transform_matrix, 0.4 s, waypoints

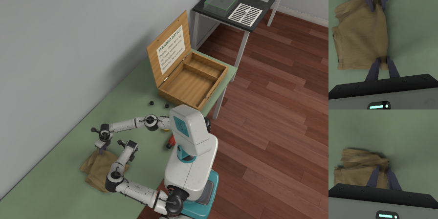R 664 -5 19, 18 19 -96, -14 -97 -22, 29. L 477 27 21, 25 16 -96, -13 -97 -19, 27. Base. Camera -31 551 1621, 22 -54 -81, -92 -38 0
right matrix: 0.973 -0.137 0.183 0.664 -0.172 -0.966 0.192 -0.005 0.151 -0.218 -0.964 0.019; gripper: 0.029
left matrix: 0.960 -0.132 0.246 0.477 -0.174 -0.972 0.156 0.027 0.219 -0.193 -0.957 0.021; gripper: 0.027
base: 0.000 0.000 0.000

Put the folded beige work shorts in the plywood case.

right matrix: 0.972 -0.142 0.185 0.665 -0.177 -0.966 0.188 0.001 0.152 -0.216 -0.965 0.018; gripper: 0.011
left matrix: 0.962 -0.135 0.238 0.478 -0.174 -0.973 0.150 0.034 0.211 -0.185 -0.960 0.021; gripper: 0.020
